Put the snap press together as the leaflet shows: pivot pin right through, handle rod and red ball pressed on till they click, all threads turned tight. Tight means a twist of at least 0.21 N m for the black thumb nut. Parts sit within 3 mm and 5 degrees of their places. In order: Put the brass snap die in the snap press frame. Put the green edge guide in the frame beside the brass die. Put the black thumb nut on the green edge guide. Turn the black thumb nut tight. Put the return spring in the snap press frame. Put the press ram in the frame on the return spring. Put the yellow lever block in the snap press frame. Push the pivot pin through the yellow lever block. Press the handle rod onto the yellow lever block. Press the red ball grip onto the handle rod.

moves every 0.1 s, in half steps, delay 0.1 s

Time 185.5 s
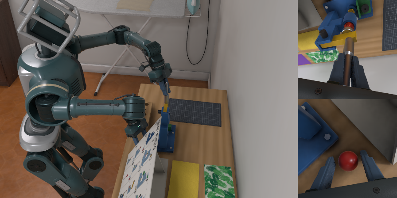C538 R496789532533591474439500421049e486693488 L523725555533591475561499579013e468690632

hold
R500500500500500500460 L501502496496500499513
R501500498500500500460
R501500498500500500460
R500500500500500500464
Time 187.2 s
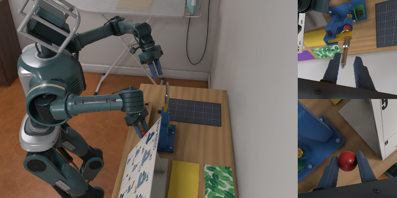C538 R497769533534591475440501420033e485681484 L511706565533591474561500579026e462682641

R514396515500496500500 L437456563
R518398516500496500500 L436462562
R522396517500494500500e479442492 L439478559502500501500
R524396518500494500500 L447500551
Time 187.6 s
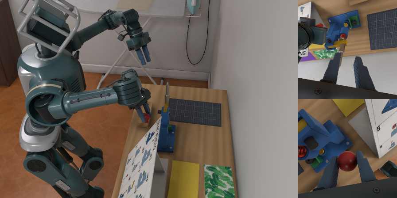C538 R500746536535591476443500418033e482669481 L497696578534590474561500579026e453679654

R527398521500494500500 L466510536
R530400524500492500500 L485508516
R534404527500490500500
R539404530500490500500 L501502498
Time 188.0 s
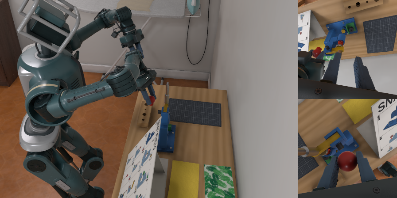C538 R506724541536591478447501415033e478659480 L491698584534591474561500579026e446681661

R546410535498488499500
R553420539498486499500
R557440540500486500500
R557470540502486499500
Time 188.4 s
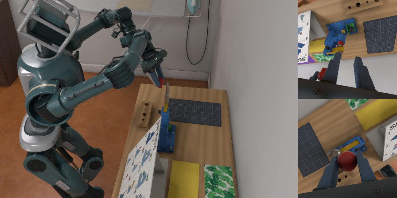C538 R517705549537591481455500410033e475654486 L491698584533591474561500579026e446681661

R544494528501488498500
R521502513
hold
hold
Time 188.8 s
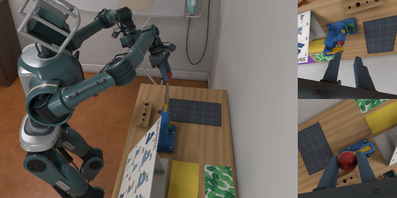C538 R524703553539591484461500408033e476655492 L491698584533591474561500579026e446681661

hold
R502506501
R503510503499500498500
R503510503
